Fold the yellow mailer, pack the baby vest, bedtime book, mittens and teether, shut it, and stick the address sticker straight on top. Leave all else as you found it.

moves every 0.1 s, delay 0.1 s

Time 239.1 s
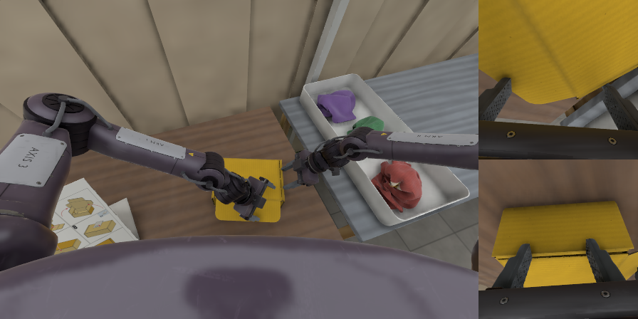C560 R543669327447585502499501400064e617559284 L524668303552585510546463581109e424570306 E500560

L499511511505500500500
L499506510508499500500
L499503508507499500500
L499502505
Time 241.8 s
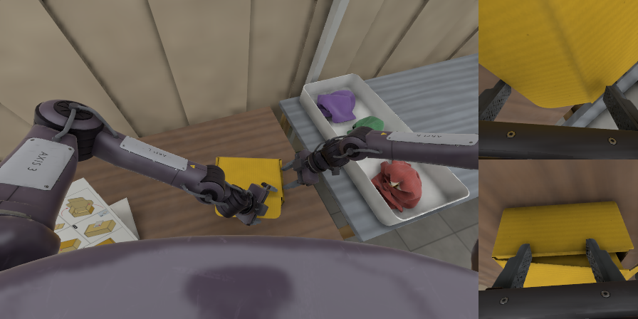C560 R543669328447585502499501400064e617559285 L526665303552582524545449573110e424570307 E500560

L500487529501497502500e502488504
L500491533495493504500e507488506
L499498532492489507500e515494506
L497503529491484510500e522499506
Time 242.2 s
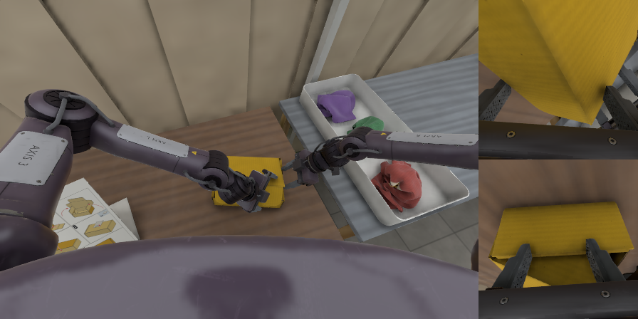C560 R543669328447585502498501400064e617559285 L526661314546585525542454578110e427566308 E500560

L495505523492482511500
L494506516494482511500
L496503509498489507500
L498501504500496502500
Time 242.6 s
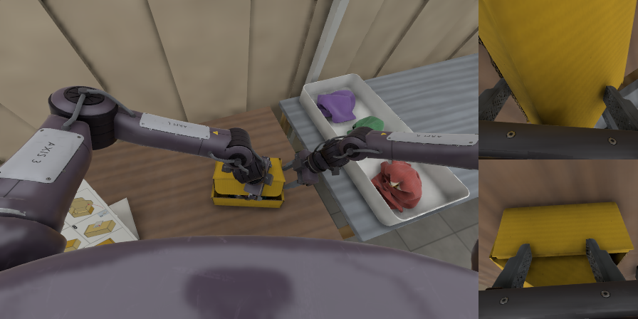C560 R543669328447585502499501400064e616559284 L524663321526594524527469591110e436568310 E500560

R501514497498501496500
hold
hold
L496503503496498502500
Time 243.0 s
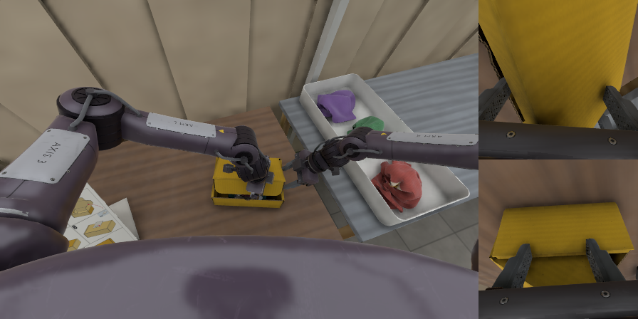C560 R543669328447585502498502400064e616559284 L523663322525594524525470592110e437568310 E500560

L494505503491495504500
L495508501488496504500
L496510497486499503500
L496512493485500502500
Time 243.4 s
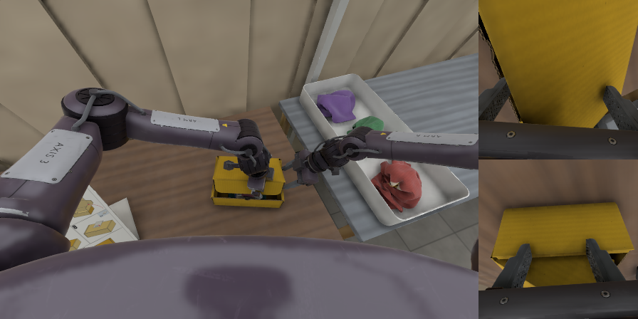C560 R543669328447585502498502400064e616559285 L523663322521597514522481596110e439569310 E500560

L497510491485500501500
L497508487487500501500
L497508481489500501500
L498506475492500501500
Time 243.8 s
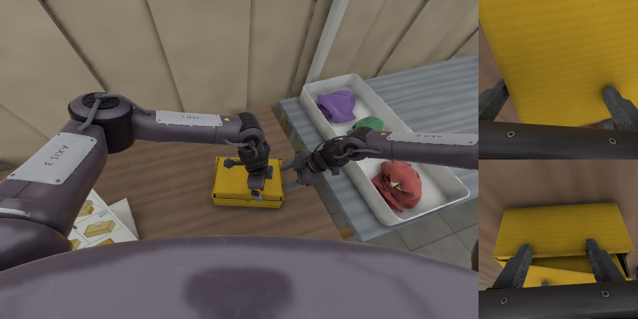C560 R543669327447585502498501400064e616559284 L522666318520598497522498598110e440571309 E500560

L498505470494501501500e501504499
L498505470
L499505475
R500513497 L499505485499500500500
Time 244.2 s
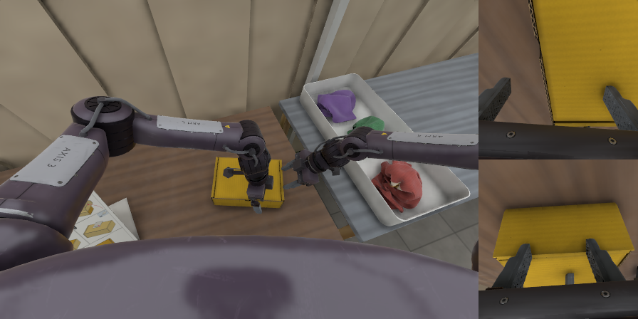C560 R543669327448585502498502400064e616559284 L522668307519598491522504597110e439573308 E500560

L498505491
L498505494
hold
L498505496
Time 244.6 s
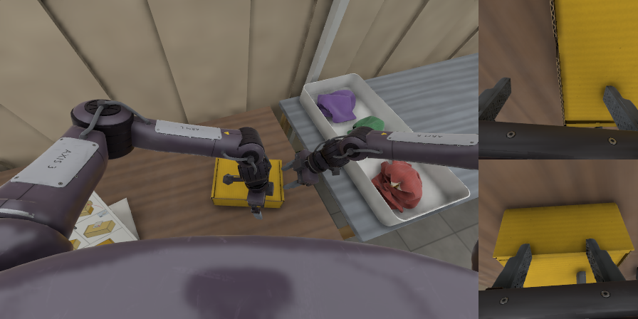C560 R543669327448585502498502400064e616559284 L522668305520598493521503598110e439573308 E500560

hold
hold
Le500508497
Le498515494
R500512496498501497460 L498504496497501500460e498517493
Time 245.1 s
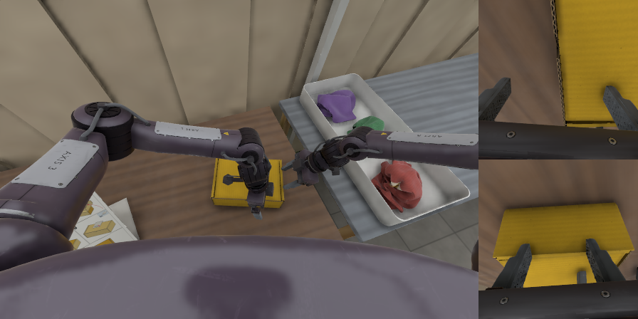C560 R543669327448585502498502400064e616559284 L522668305520598493522503598110e438576307 E500560

R500503493498501497460 L497496496498501500460e496509496
R500491489498502497460 L495486495500500500460
R499480489496509495500 L488483492509500497500
R498473495495518493500 L478487485519501494460
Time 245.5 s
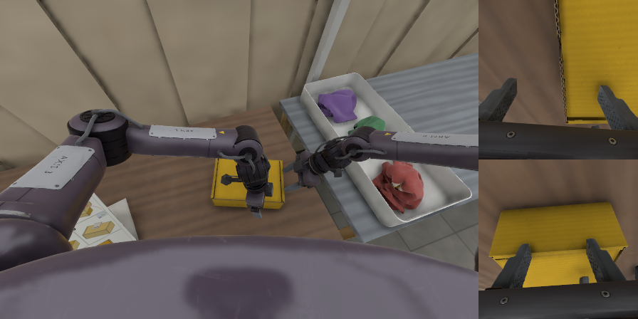C561 R543665323451587503492498400051e619556279 L519663301521598498522497597082e432577303 E500560

R498480498493523492469e501489500 L473494481523501492460
R498490503493525492500 L473499482524500492468
R498496506494521493500 L478501487520500493500
R500499505495516495500 L485502491514500495500
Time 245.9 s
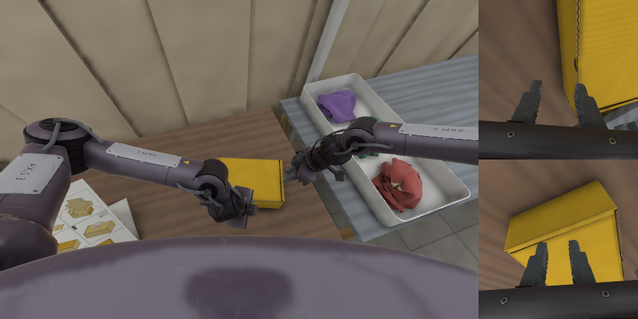C560 R544659325464593509458492410020e619554282 L509662295532590530521463590035e415578298 E500560

R501499504496513496500 L488501493511500497500e484494494
R501499503497512496500 L490500491511500497500
R499498502497512496500 L490500491510500496500
R499498501497512495500 L491500494508500497500e519480517
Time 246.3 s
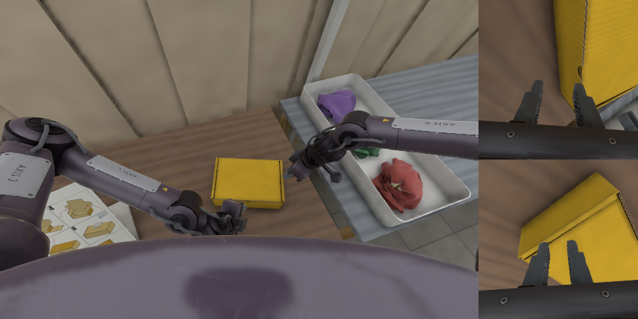C560 R543659327472595510440490420020e616554284 L504663291536582544519448583035e413572300 E500560

R500498503497512495500 L494500496506500497500e514493509
R499498503496513496500 L496501495506500496500e494519490
R499498503496515495500 L492501497506500498500e479533476
R498497504495520493500 L491500499e484521482
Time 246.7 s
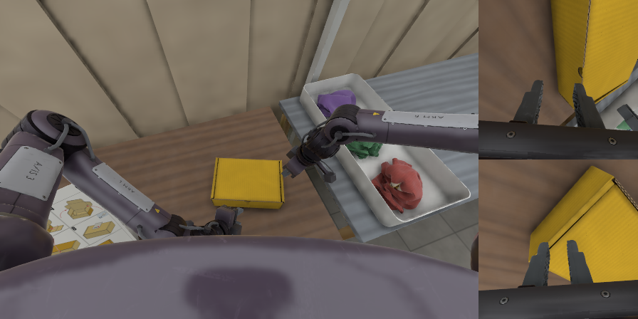C560 R543658328481598509424491435020e612554288 L501663289538577550517440578035e412578296 E500560

R498496505493524492500 L496499500e495506494
R500496507492526492500 Le499501498
R500496507493525492500
R500497505495520493500
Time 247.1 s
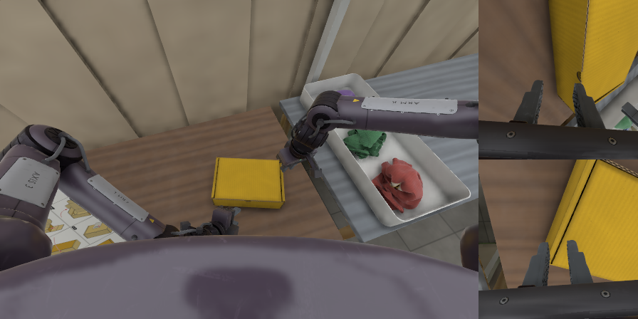C560 R543656332495600503405496469020e604554296 L500663290539577551517439578035e411579295 E500560

R500498502496514495500
hold
hold
hold
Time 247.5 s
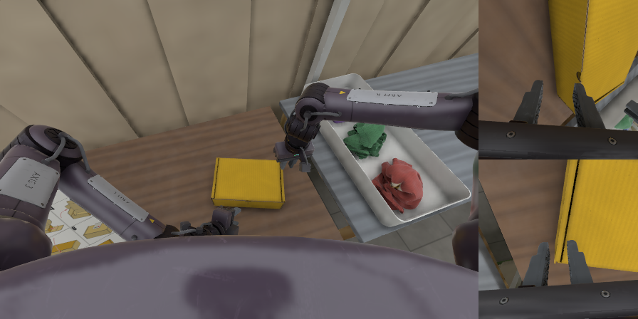C560 R544656332500600500402500481020e601555298 L500663290539577551517439578035e411579295 E500560

hold
hold
hold
L499500497
L499500496
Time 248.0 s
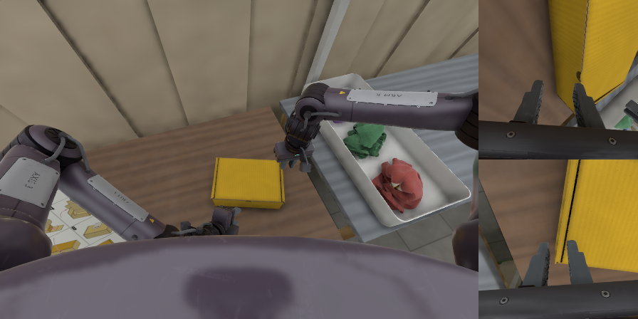C560 R544656332500600500402500481020e601555298 L500663290539577551517439578035e411579295 E500560

hold
hold
hold
B496500502
B488499508
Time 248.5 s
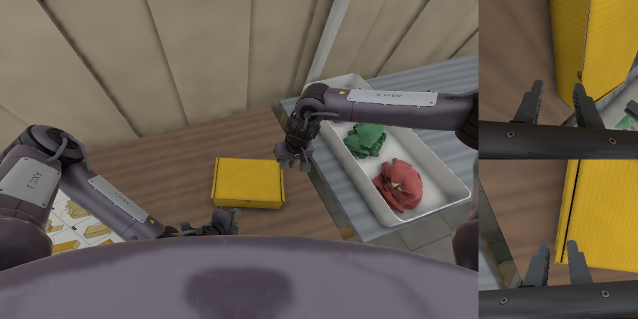C560 R544656332500600500402500481020e601555298 L500663289539577551517439578035e411579295 E500560

L500499497501500500500 B476498515
B464498522
B454497528
B447496533
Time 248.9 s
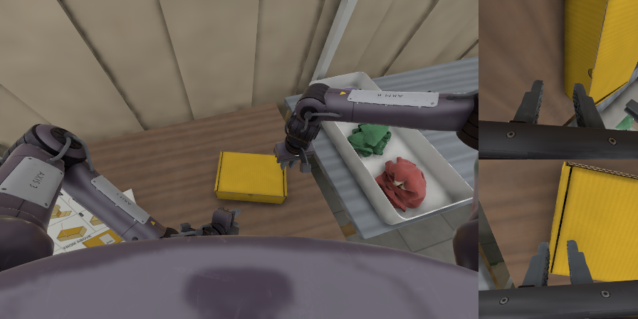C561 R543656331500600500402500481020e600554294 L500663288539577551517439578035e412579290 E500560

R499499498 B442495536
B438495538
B437495539
B439495539
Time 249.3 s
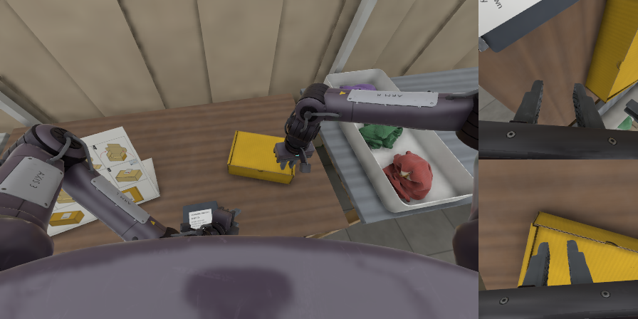C560 R543656332500600500402500481020e600555296 L500663289539576552517439577035e412579291 E500560

L500500498 B443495536
B449496532
B457497527
B467497521
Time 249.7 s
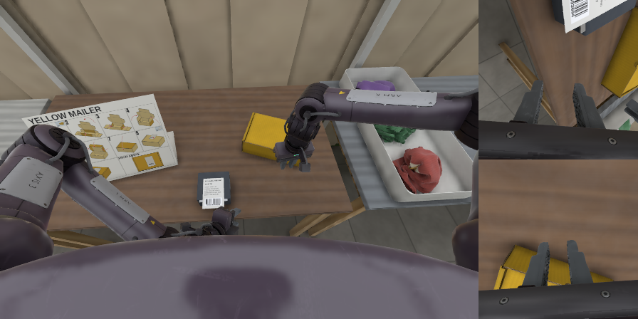C560 R543656333500600500402500481020e600555299 L500663290539576552517439577035e412579294 E500560

B477498514
B489500507
hold
hold
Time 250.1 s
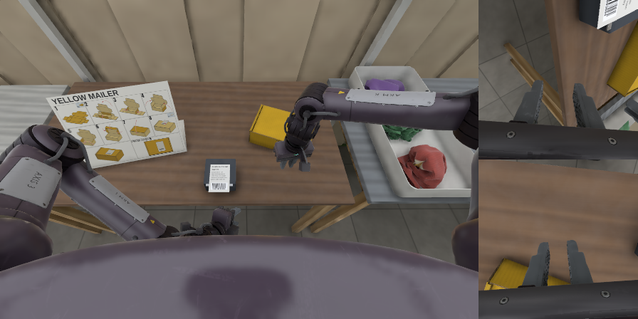C560 R543656334500600500402500481020e600555300 L500663291539576552517439577035e412579297 E500560

hold
hold
hold
hold
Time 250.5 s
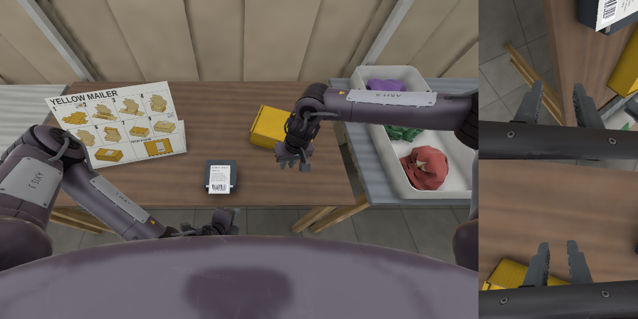C560 R543656332500600500402500481020e601555298 L500663289539576552517439577035e413579295 E500560

hold
hold
hold
L495501502506500498500e490518484
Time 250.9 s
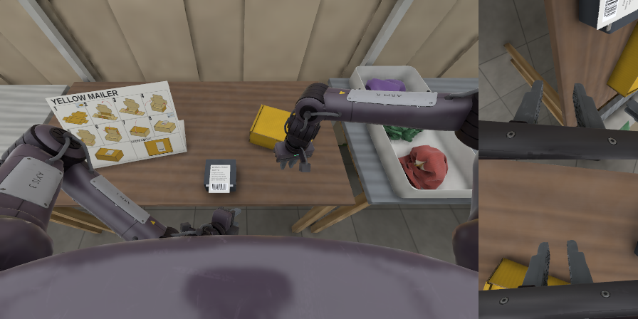C560 R543656332500600500402500481020e601555298 L500663289539576552517439577035e412579296 E500560

L488503507512500496500e486530473
L477506515520500493500e485530468
L469507523527500491500e481528462
L465507528531499491500e480525458
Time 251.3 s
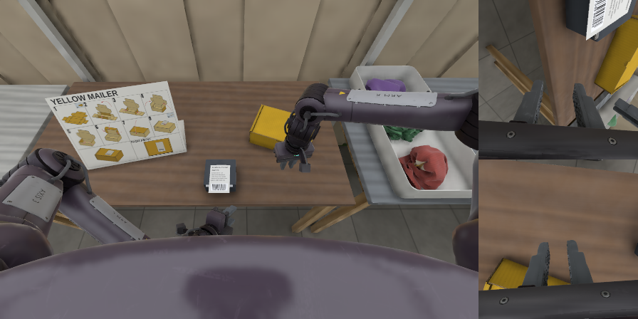C560 R543656332500600500402500481020e601555299 L494665295544560567512422562035e405592282 E500560

L465507528531500491500e485522460
L471506522525500493500e493517468
L479504515518500495500e499514478
L489502508510500497500e500508488
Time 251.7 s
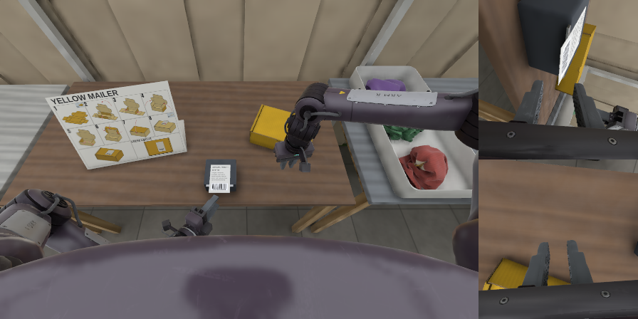C560 R544656333500600500402500481020e601555299 L480668306549523584501403526035e402600268 E500560

hold
hold
hold
hold
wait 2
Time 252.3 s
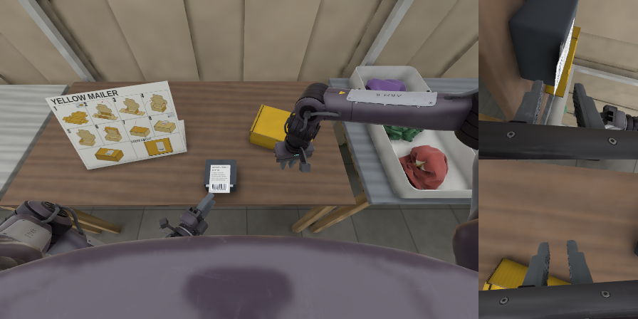C560 R543656332500600500402500481020e601555299 L478668308549518585500402521035e402601267 E500560

hold
L502500502
L503500505e500500499
L505501508e499500498
L506502510e500501498
L508502512e501502498
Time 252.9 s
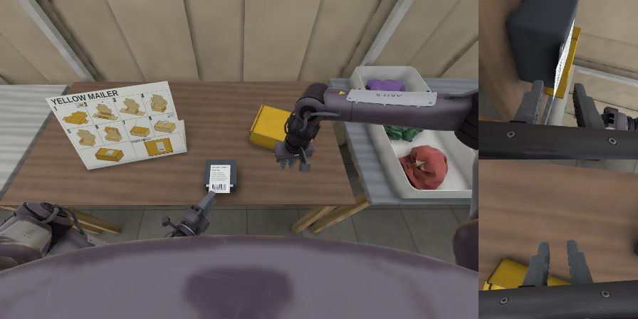C560 R543656332500600500402500481020e601555299 L480669311549518585500402521035e402601266 E500560

L508502512e501502497
L506502510e500502497
L504501506e500502497
hold
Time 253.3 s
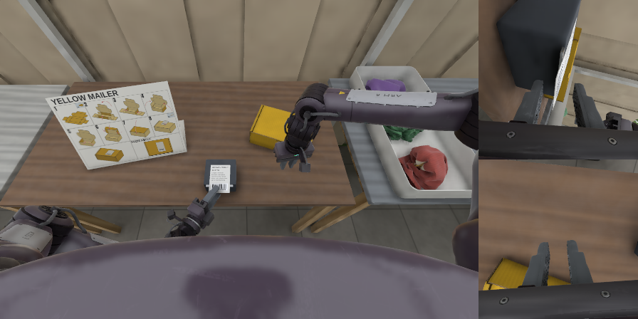C560 R543656332500600500402500481020e601555299 L483670316549518585500402521035e402603264 E500560

hold
hold
L500499500500500500465
hold
hold
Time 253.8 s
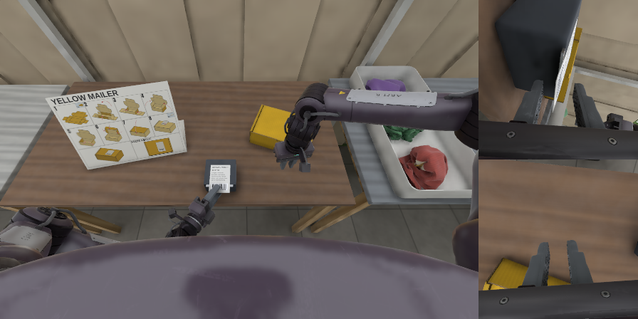C560 R543656332500600500402500481020e601555299 L483670316549518585500402521035e402602264 E500560

hold
hold
hold
hold
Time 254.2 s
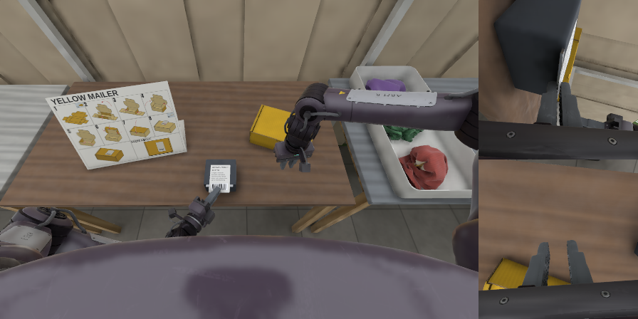C560 R543656333500600500402500481020e601555299 L483669317549517585499402520000e402602265 E500560

hold
hold
hold
L500493497e492495497
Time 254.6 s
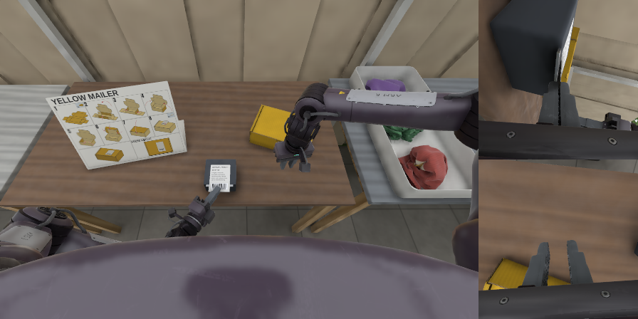C560 R543656333500600500402500481020e601555299 L483669317549517585499402519000e402603265 E500560

L500481496e485490493
L501466491e480485493
L503457487e478484490
L514458490e487490494
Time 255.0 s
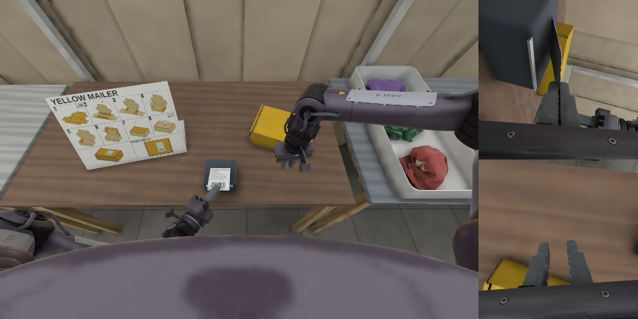C560 R543656332500600500402500481020e601555298 L484656313549518585500402521000e394597260 E500560

L524464495
L526474501
L522485503
L513492501
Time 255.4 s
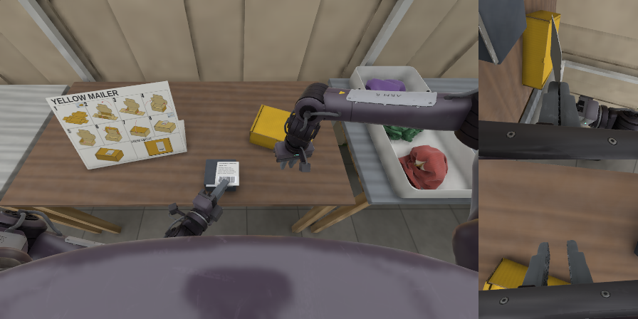C560 R543656333500600500402500481020e601555299 L494645313549518585500402521000e395598262 E500560

hold
hold
hold
L500500499
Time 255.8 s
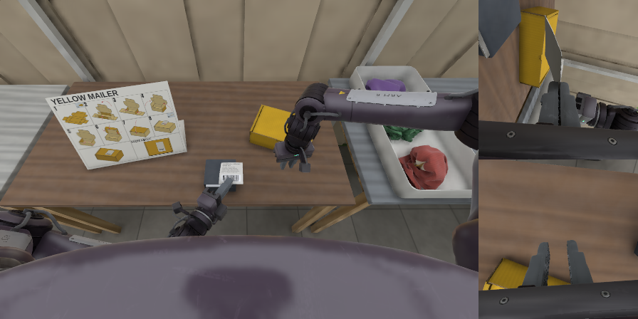C560 R543656332500600500402500481020e601555299 L495644313549518585500402521000e396598262 E500560

hold
B502500499
B507500495
B514500489
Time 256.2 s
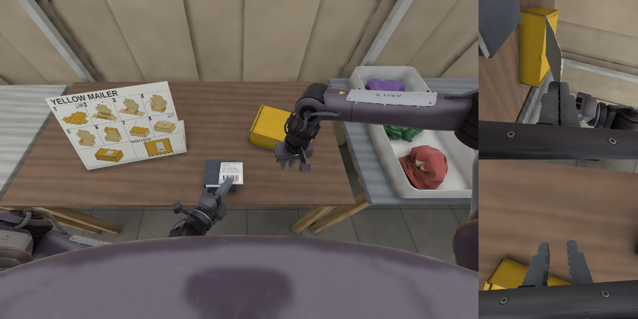C560 R543656333500600500402500481020e601555300 L495644314549518585500402521000e396598263 E500560

B522500484
B530500480
B536500475
B540500471
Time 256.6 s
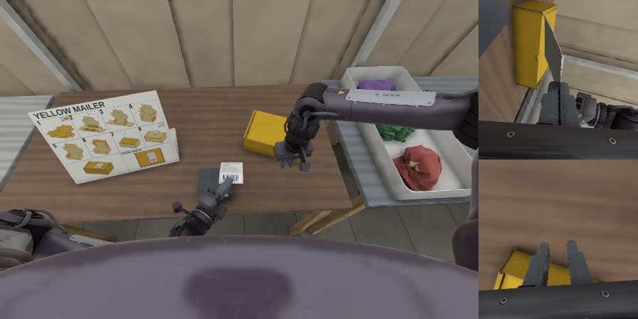C560 R544656333500600500402500481020e601555299 L495644314549518585500402521000e396598263 E500560

B544499468
B548499467
B550499465
B550499464
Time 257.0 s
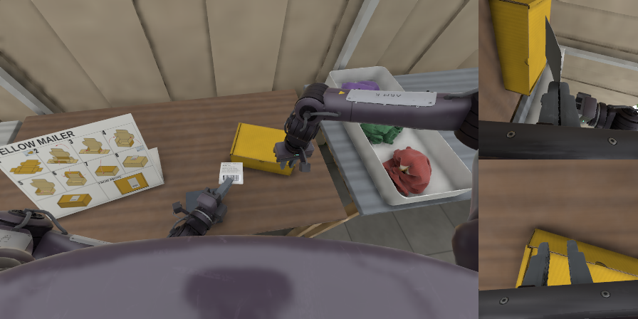C560 R543656333500600500402500481020e601555299 L495644314549518585500402521000e396598262 E500560

B549499465
B547499466
B545499468
B541500471
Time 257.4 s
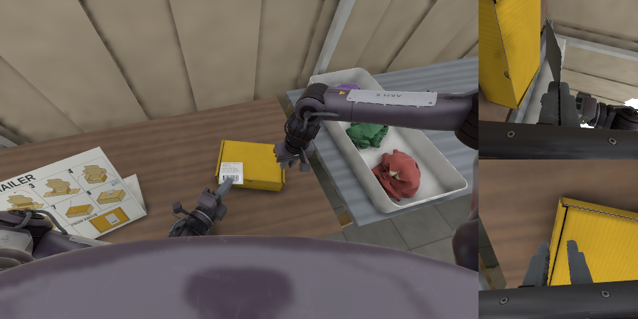C560 R543656332500600500402500481020e601555298 L495644313549518585500402521000e396598261 E500560

B536500475
B529500479
B523500483
B516500488
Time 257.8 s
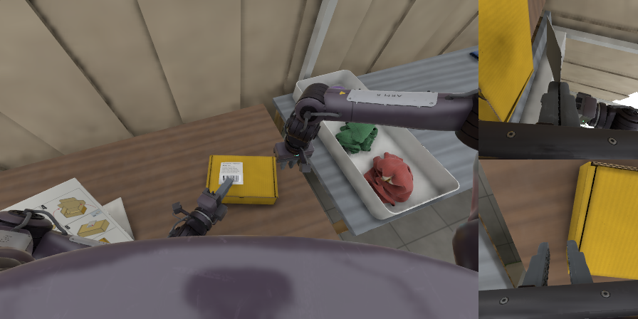C561 R543656332500600500402500481020e601555297 L495644313549518585500402521000e396598260 E500560

B508500494
hold
hold
hold
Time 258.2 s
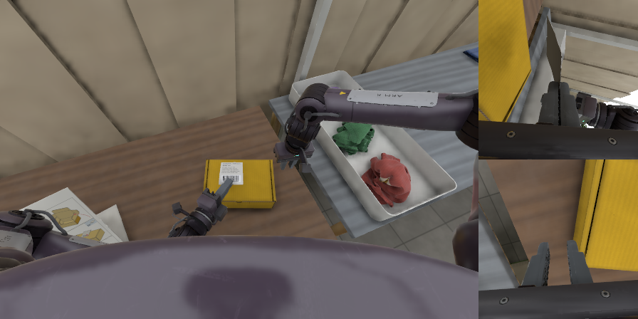C560 R543656332500600500402500481020e601555298 L495644313549518585500402521000e396598262 E500560

hold
hold
hold
hold
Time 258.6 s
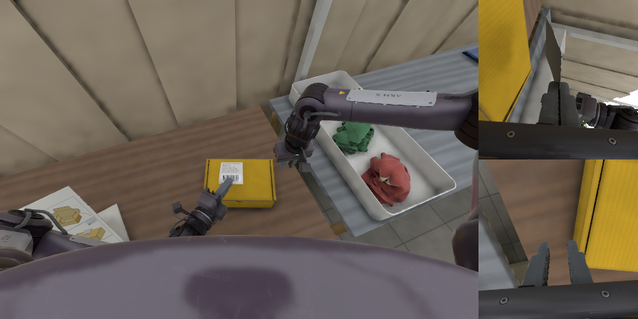C560 R543656332500600500402500481020e601555298 L495644313549518585500402521000e396598262 E500560

hold
L504502500
L509505502
L515508504
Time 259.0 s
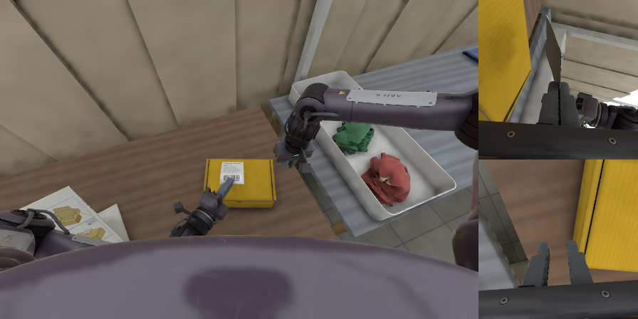C560 R543656332500600500402500481020e601555299 L497645314549518585500402521000e398600262 E500560

R498500500 L518511504
R489499500 L519512505
R478499501 L518513504
R464499503 L513517502
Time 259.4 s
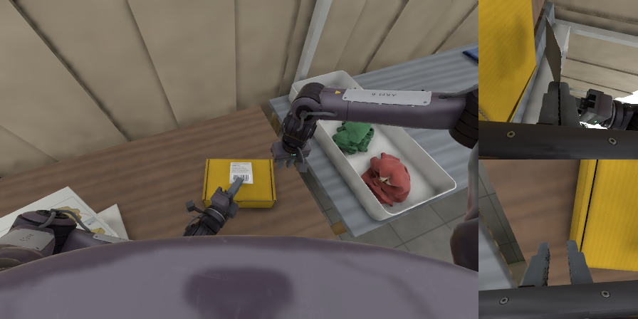C560 R538656333500600500402500481020e597555301 L505651317549518585500402521000e405606264 E500560

R454499504 L506520500
R450500503e457505518 L502521499e511507500
R450503503500501500500e455505516 L500520497e510506500
R455514502 L500517496
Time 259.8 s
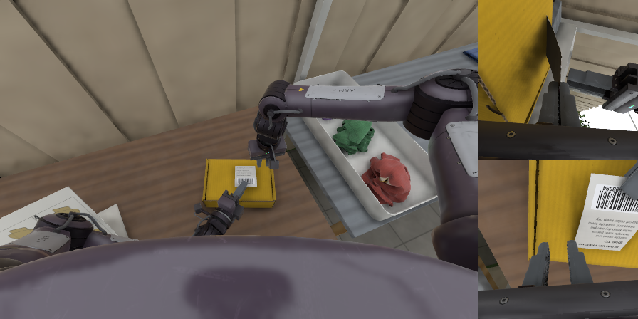C560 R517657335500600500402500482020e579558308 L507660317549518585500402521000e411609263 E500560

R463524500 L500513495
R479523499 L501509497
R494517499 L501505498
R501513499 L501502498
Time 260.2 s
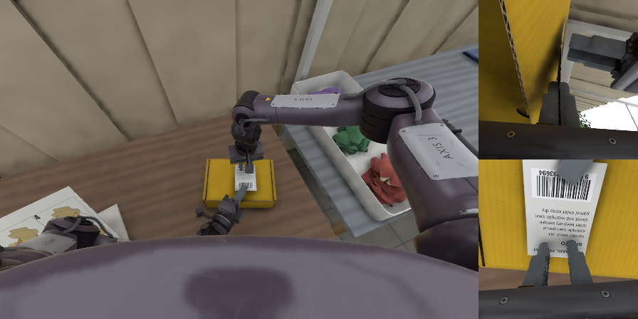C560 R507666335500600499402500482020e568565309 L508665315549518585499402521000e413611261 E500560

R502509498
R501507499
R501508499
R501509499
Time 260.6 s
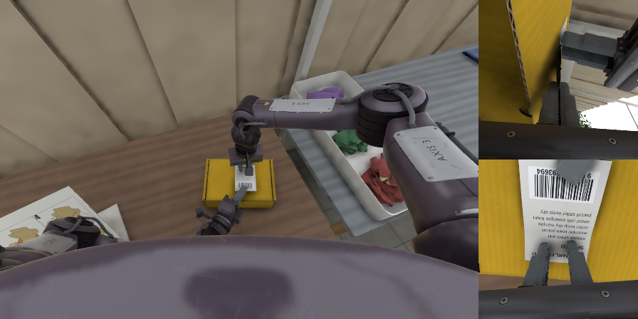C560 R507668336500600500402500482020e567566310 L507665316549518585500402521000e413611262 E500560

R501509499500500500500
hold
hold
L500498499500500500522
L500495499
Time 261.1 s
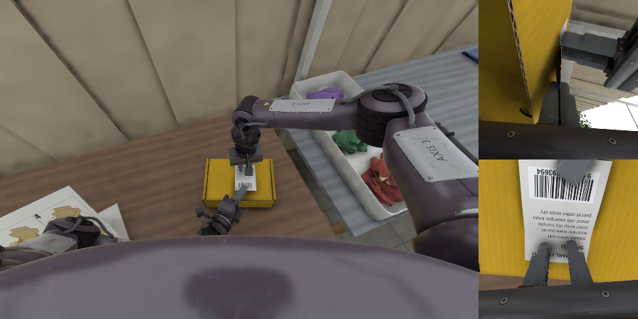C560 R507668336500600501402500482020e567566310 L507665316549518585500402521000e413611263 E500560

L500493499
L500493498
hold
hold
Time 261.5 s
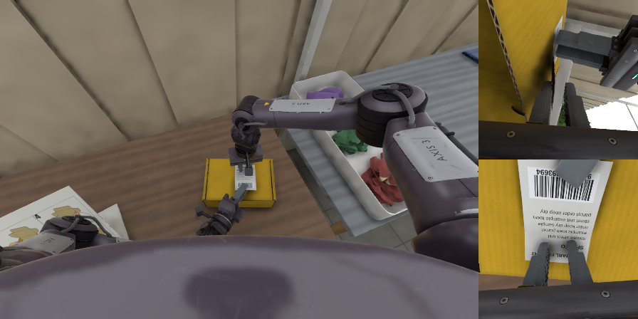C560 R507668336500600501402500482020e567566310 L507662316549518585500402521023e412610263 E500560

hold
hold
hold
hold
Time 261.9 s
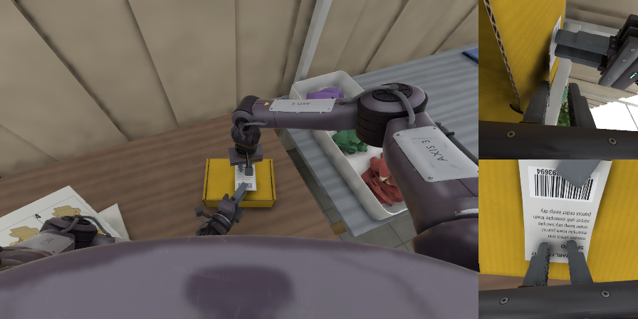C560 R507668336500600501402500482020e567566310 L507662316549518585500402521023e412610263 E500560

hold
L500499501
hold
hold
hold
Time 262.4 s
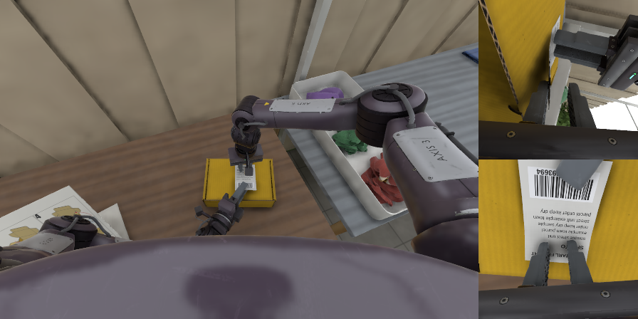C560 R507668336500600501402500482020e567566310 L507662317549518585500402521023e412610263 E500560

L497499495
R501507498 L494498489
R501501497 L489496481
R501494494 L485494473
